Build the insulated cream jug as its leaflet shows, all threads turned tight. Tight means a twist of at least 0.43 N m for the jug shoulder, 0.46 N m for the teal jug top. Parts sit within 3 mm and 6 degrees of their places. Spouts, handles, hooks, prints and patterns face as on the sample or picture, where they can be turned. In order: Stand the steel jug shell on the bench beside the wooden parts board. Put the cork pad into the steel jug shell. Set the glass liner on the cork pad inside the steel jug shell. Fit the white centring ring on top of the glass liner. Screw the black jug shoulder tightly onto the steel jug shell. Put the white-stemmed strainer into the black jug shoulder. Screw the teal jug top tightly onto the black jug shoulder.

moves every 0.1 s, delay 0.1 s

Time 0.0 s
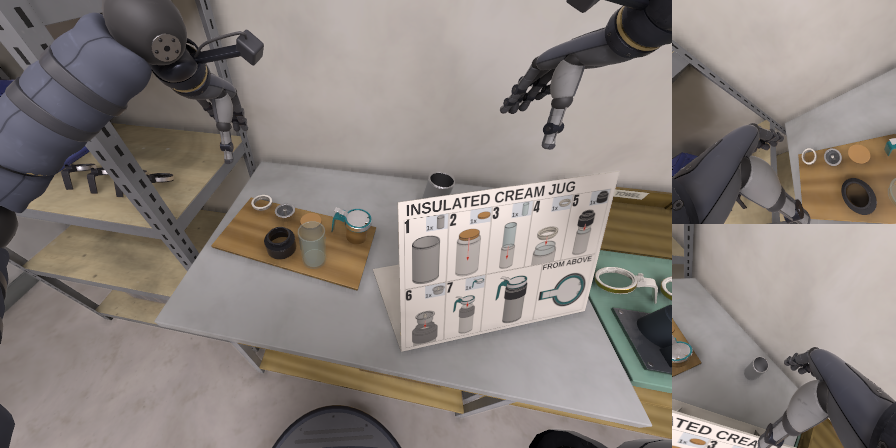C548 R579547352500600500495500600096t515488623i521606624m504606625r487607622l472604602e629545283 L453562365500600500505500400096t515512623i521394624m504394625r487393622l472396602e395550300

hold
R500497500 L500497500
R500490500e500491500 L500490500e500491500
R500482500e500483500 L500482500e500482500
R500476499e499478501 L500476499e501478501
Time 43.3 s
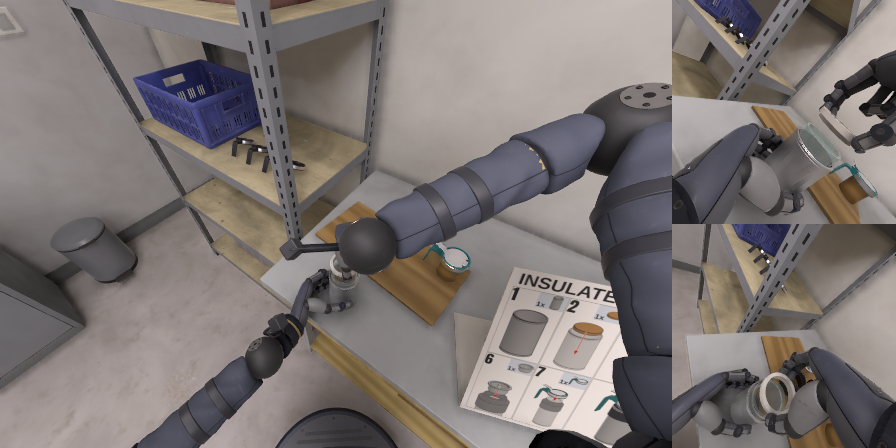C548 R507612328500600500495500600056t516511624i524583625m506582625r490542556l478541551e582533318 L505639327593519530531500405067t515493624i521412626m504411625r487413622l473414609e415627231

R500501500
hold
hold
hold
R500504501500500495500
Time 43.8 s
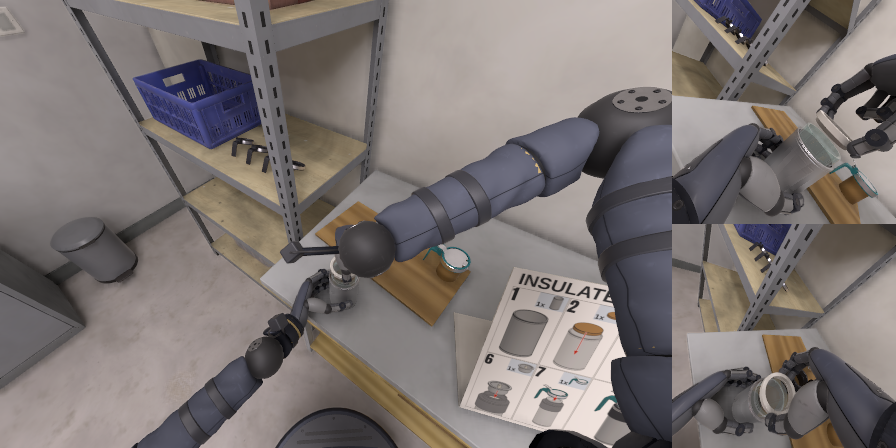C548 R507614328500600500495500600056t516511624i524583625m506582625r490542556l478541551e581534318 L505639327593519530531500405067t515493624i521412626m504411625r487413622l473414609e415627231

R500508501500500491500
R499507500500500492500
R499505500501500496500
R498503500
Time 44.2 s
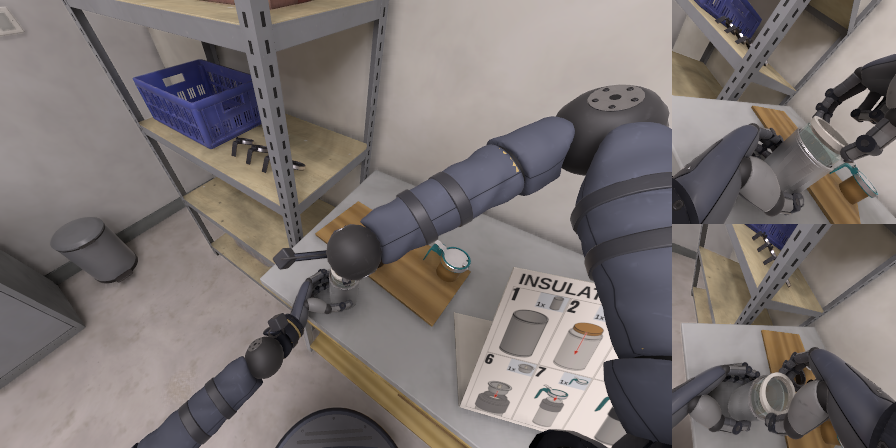C548 R507616328510600500495500600056t516511624i524583625m506582625r490542556l478541551e576534320 L505639327593519530531500405067t515493624i521412626m504411625r487413622l473414609e415627231

R497502500500500500500
R498502500499500502500
R500502500500500505500e510501499
R503502500500500507500e514502497
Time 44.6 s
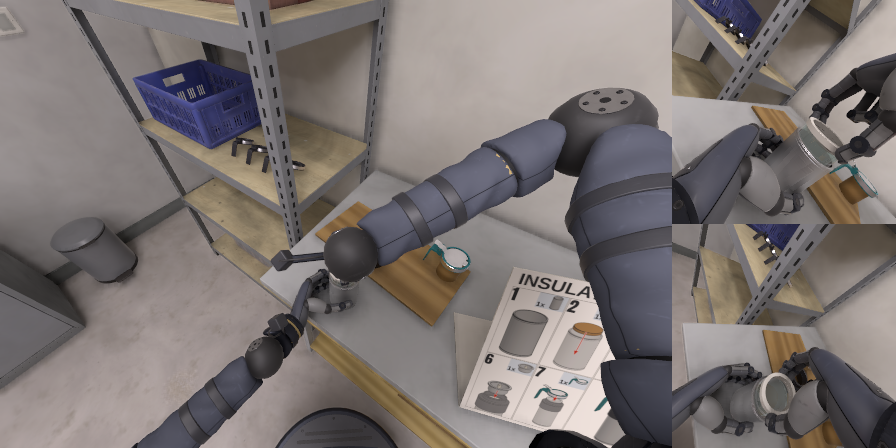C548 R506617328508600500495500600056t516511624i524582625m506581625r490542556l478541551e575535320 L505639327593519530531500405067t515493624i521412626m504411625r487413622l473414609e415627231

R504503499500500507500
hold
Rt499509500r500501500
hold
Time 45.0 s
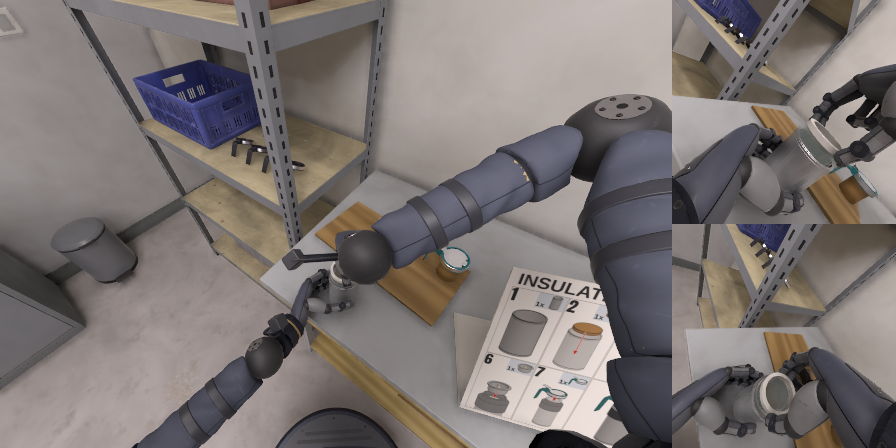C548 R507618328501600500495500600056t516511624i524582625m506581625r490542556l478541551e580536319 L505639327593519530531500405067t515493624i521412626m504411625r487413622l473414609e414627231

hold
Rt500507500i499497500m500496500 Lt501492500i499504500m500502500
Rt500502500i500499500m500499500 Lt502478498i499511500m500506499r501503500
Rt500499500i500501500m500501500 Lt503462493i499520499m500511499r501506500
Rt500498500i500502500m500502500 Lt504454488i500525497m500514498r501507500
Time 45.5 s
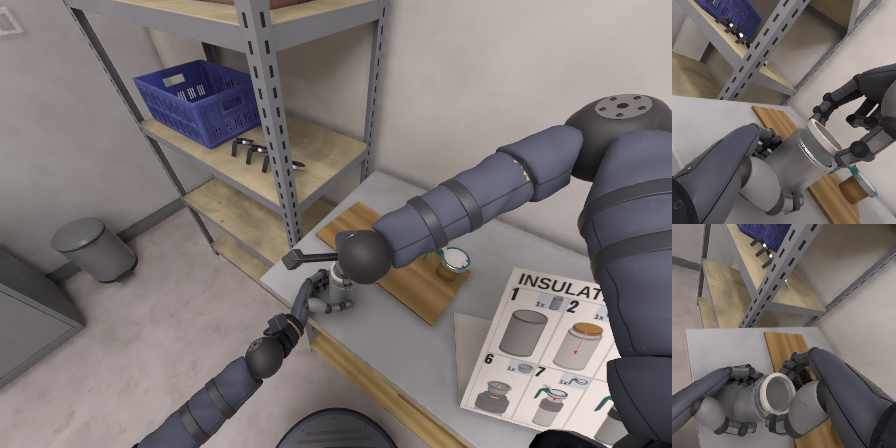C548 R507618328501600500495500600057t515510625i524583625m506582625r490543556l478541551e580536319 L505639327593519530531500405065t515492624i520413626m504412625r488413622l473414609e415627231

Rt501497500i500504500m500503500 Lr500507500
Rt501496500i500505500m500504500 Lt504454487i500526497m500515498l500502500
Rt500489500i500511500m500512500r500498503l500500503 Lt503457489i499524497m500514498
Rt500486500i500512500m500515500r500498507l500499503 Lt503463492i499521498m500512499r500506500
Ri500511500m500512500r500500505l501498506 Lt502469495i500517499m500510499r500505500
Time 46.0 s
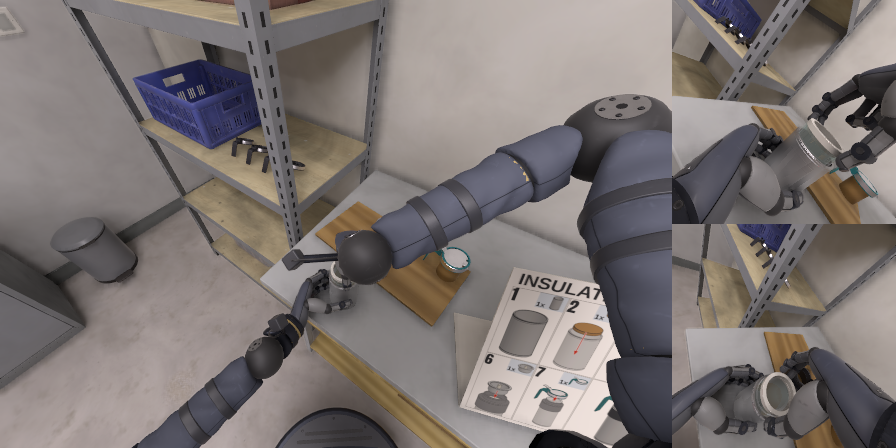C548 R507618328501600500495500600070t515504625i524590626m506588626r490542557l478541552e580536319 L505639327593519530531500405063t516491625i521413626m504412625r488413622l473416609e415627231

Rr500500503 Lt501477497i500513499m500507499r500503500
R500498500r500500502l500500503 Lt501482498i500510499m500506499r500502500
R501492501r500500502l500500502 Lt500485499i500508500m500505500r500503500
R503485504500499500500r500500502 Lt501481498i500510500m500506499
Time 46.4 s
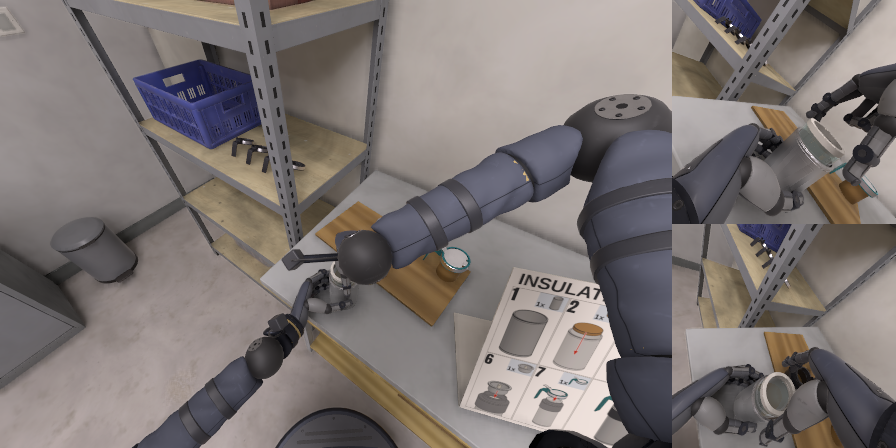C548 R507618328501600500495500600092t515493625i524601626m506600626r490541563l479540557e580536319 L505639327593519530531500405064t515492625i521413625m504412625r488413622l473416609e415627231

R510486514500497501500r500500502 Lt501472496i500514499m500508499r500504500
R518491525500496501500l501500501 Lt503459491i500521498m500512498r500506500
R526500536499495500500 L500500501500504500500t503455488i500523497m500513498
R531507543500494500500r500499501 L500500502500509500500i500523497r501506500l500501500
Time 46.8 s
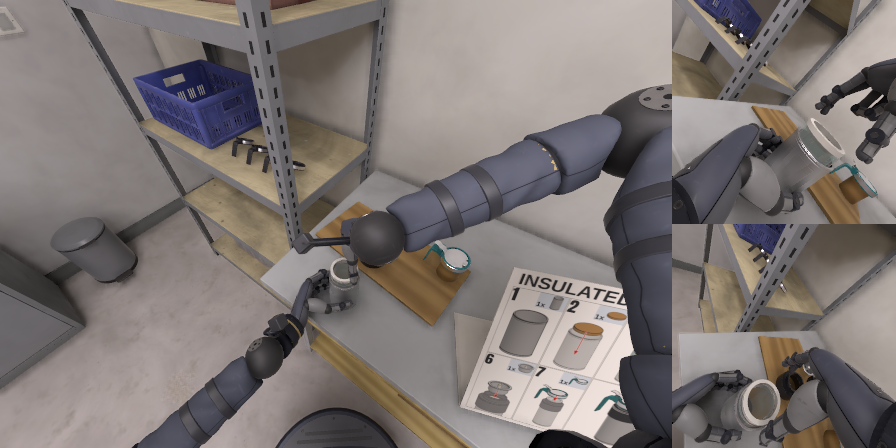C548 R510613332500600500492500600092t515493625i524601626m506600626r490541565l478539559e588533316 L506639327593519530531500405064t515492624i521413625m504413625r487414622l473416609e415627231

R532512545500493500500 L500500504500514500500t503458490i499522498
R529516541500493500500 L499500504500517499500t502463492i500520498m501512498
R522523531500494500500e513511495 L499500504500518500500t501470495i500517499m501510499r500505500
R515529520501495500500e507514499 L499500503499518500500t500477497i500513500m500507500r500503500
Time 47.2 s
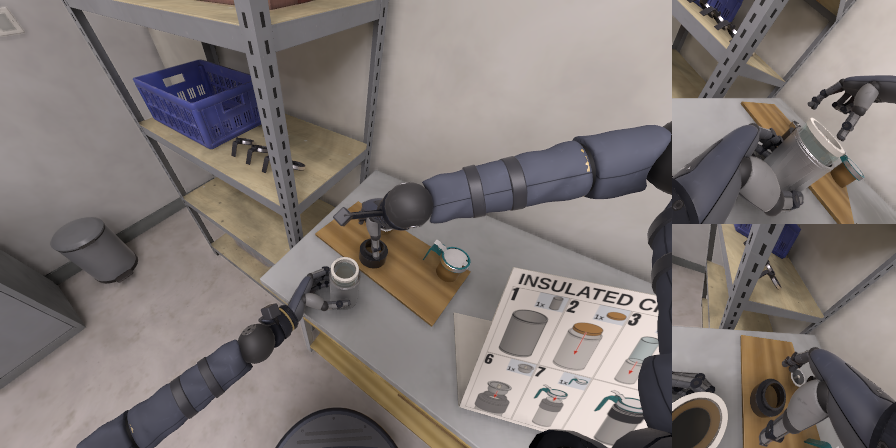C548 R524617352500600499481501598092t515493625i524601626m506600626r490540566l479540559e600535310 L506639328597519513513500401063t516491625i521413625m504413625r488414622l473417609e405622243

R508526510501496500500e503514501 L499500503499519500500t500482498i500510500m500506500r500502500
R503520504500497500500e500512502 L499500503500519500500t500484499i500509500r500503500
R500511501e498507502 L500500503500518500500t500482498
L501500503500518500500t500474496i499514499m500509499r500504500
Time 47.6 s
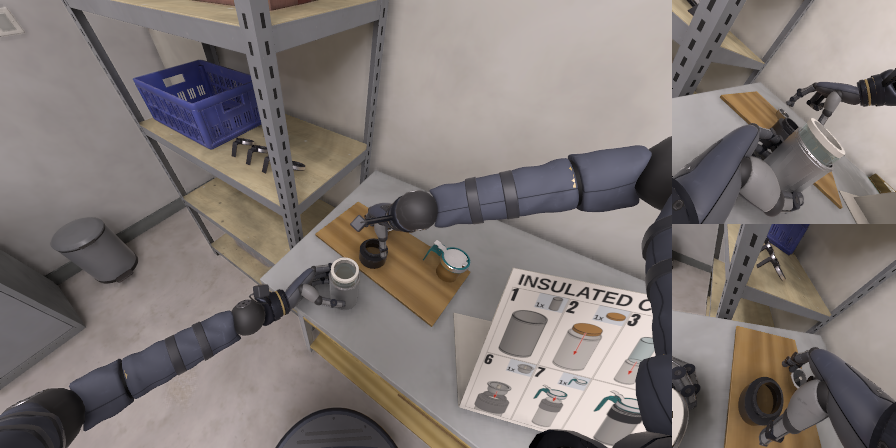C548 R528628358501600500475500597092t515493625i524601626m506600626r490540566l479540559e602541310 L505640328597519486486500401065t515492624i521413625m504412625r488413622l473417609e397612261

L501500503500519500500t502461492i499520498m500512498r500505500
L501500503500518501500t502458490i499522497m500513498r500506500
R500500500 L501500503500515501500i500522498
L501500502500511500500t502461491i500521498m500512498
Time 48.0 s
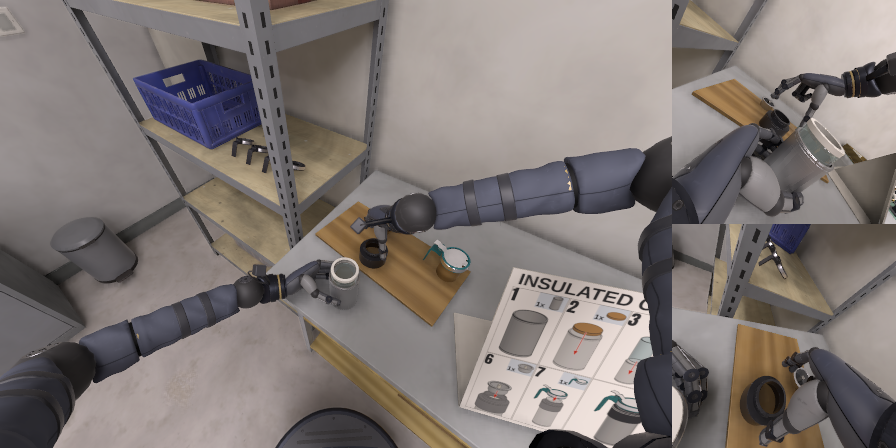C548 R528629358501600500475500597092t515493625i524601626m506600626r490540566l479540559e601542311 L505639328590519461460500408063t515491624i521413625m504413625r488414622l473417609e398605275

L501500501500506500500t501464493i500519499m500511499
Lt501469495i500517499m500510499r500505500
Lt500474496i500514499m500508499r500504500
Lt500478497i500512499
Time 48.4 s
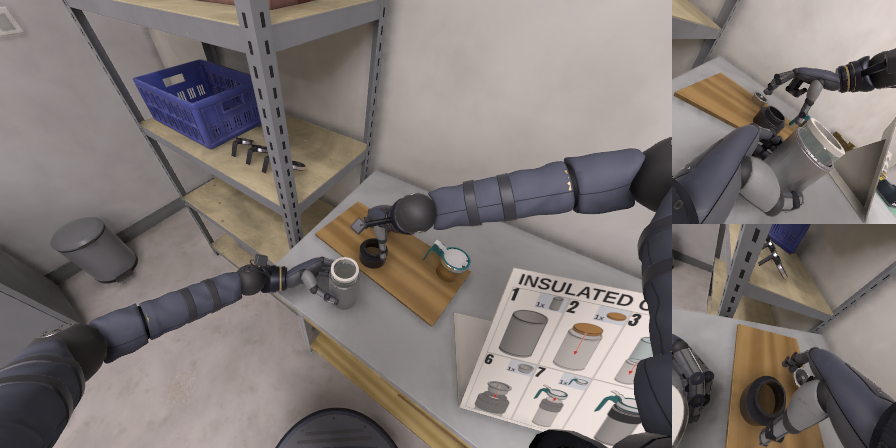C548 R528629358500600500475500597092t515493625i524601626m506600626r490540566l479540559e601542310 L505639329585519452451500413063t515491624i521413625m504413625r488414622l473417609e400603279

Lt500481498i500511500m500507499r500503500
Re494489502 Li500510500
Re488480504 Lt500477498i500512500
Re486477504 Lt500470496i499516499m500509499r500504500
Re484477504 Lt501464494i499519499m500511499r500505500
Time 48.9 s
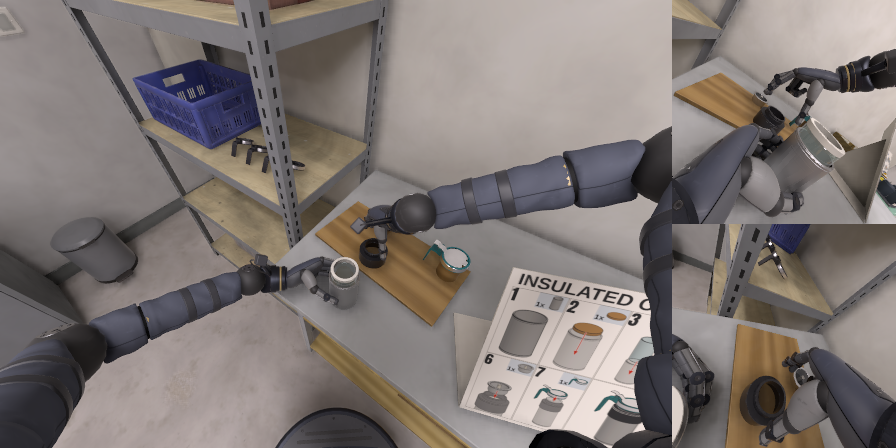C548 R528629358500600500475500597092t515493625i524601626m506600626r490540566l479540559e599537311 L505639329585519452451500413064t515492624i521413625m504413625r487414622l473417609e400603279

Re489483502 Lt501461492i500521498
Li500521498m501512498r501506499
hold
hold
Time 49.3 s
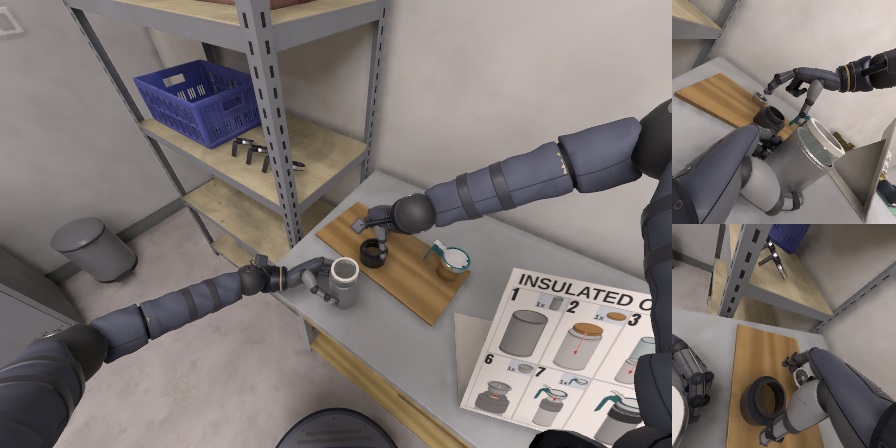C548 R528629358500600500475500597092t515493625i524601626m506600626r490540566l479540559e594531312 L506639329585519452451500413063t515491624i521413625m504413625r487413622l473417609e400603279

Lt501463492i499520498r500506500
Lt501465493i499518498m500511499
R500505499 Lt501467494i500517499m500510499r500505500
R500512499e504517502 Lt501470495i500516499
R500518500e510528501 Lt500471495m500509499
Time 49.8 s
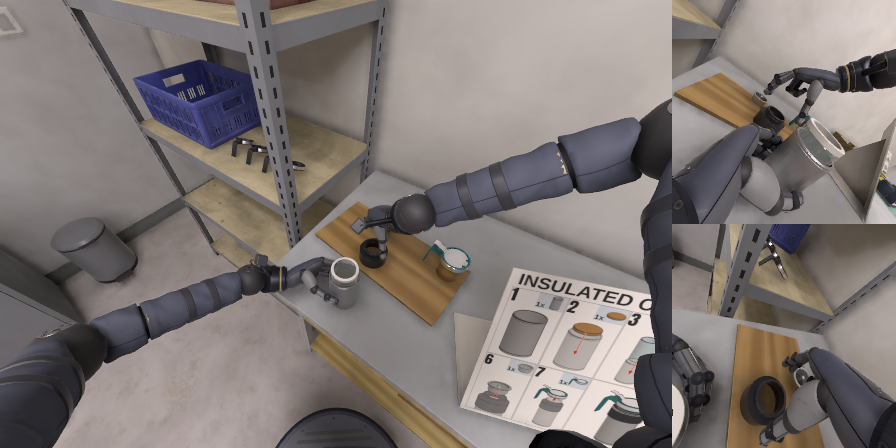C548 R528629358500600500475500597092t515493625i524601626m506600626r490540566l479540559e594532313 L505639329585519452451500413063t515491625i521413625m504413625r488414621l473417609e400603279

R501522500e508531501 Lt500472496i500515499
R501522499e507527500 Lt500473496r500504500
R500518499e504522500
R500511500
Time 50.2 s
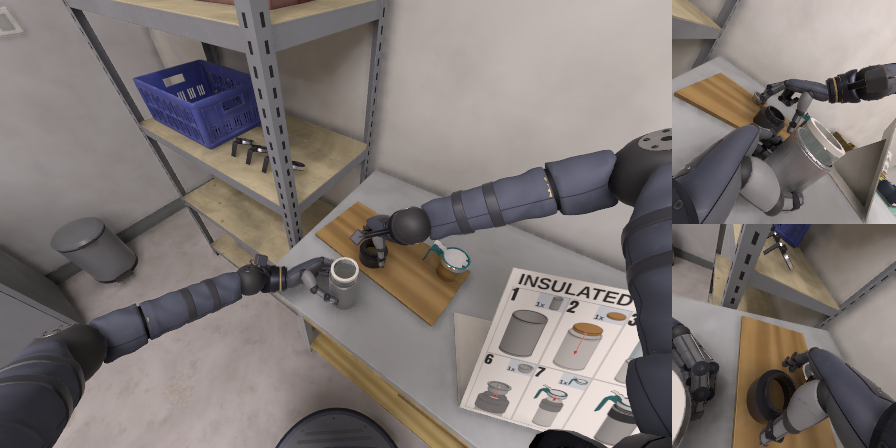C548 R528637357501600499475501597092t515493625i524601626m506600626r490540566l479540559e597543313 L505639329585519452451500413064t515492625i521413625m504413625r488414621l473417609e400603279

hold
Lt500472496
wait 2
Rt500504500i500496500m500496500
Lt500471495
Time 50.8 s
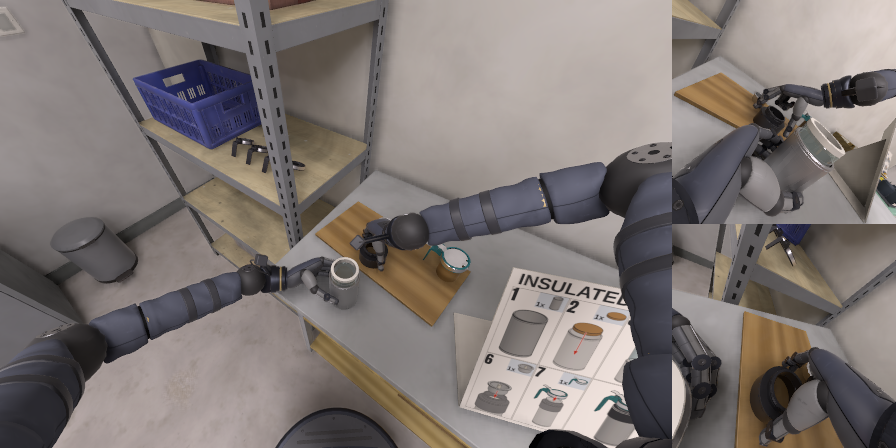C548 R528641357500600500475500597092t515493625i524601626m506600626r490540566l479540559e598547313 L505639329585519452451500413064t515492624i521413625m504413625r488413621l473417609e400603279

Ri500496500m500496500
Rt500503500i500497500m500495500 Lt500470495i499516499r500505500
Rt500503500i500496500
Rt500503500m500495500
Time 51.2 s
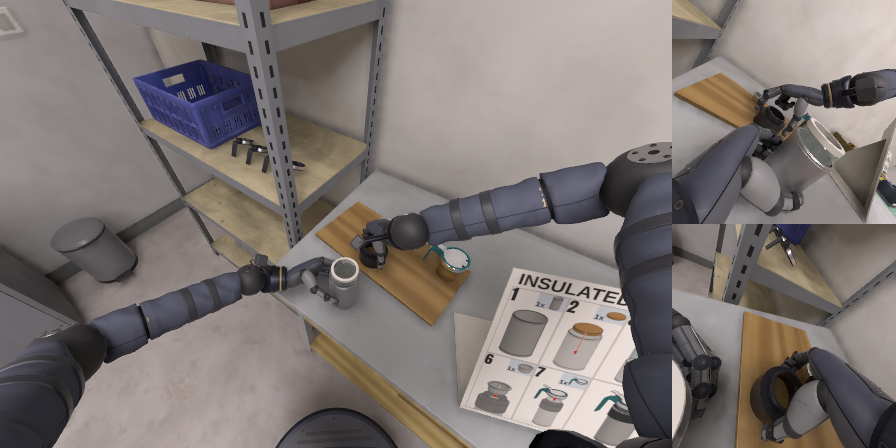C548 R528641357500600500475500597081t515498625i524595626m506594626r490540566l479540559e598547313 L505639329585519452451500413064t515492624i521413625m504413625r487414621l473417609e400603279

Rt500503500i500497500m500495500 Li500516499
Rt500503500i500497500m500495500
Rt500500499i500497500m500500499
Rt500498500i500497500m500501500
Ri500496500
Rt500511501m500495500
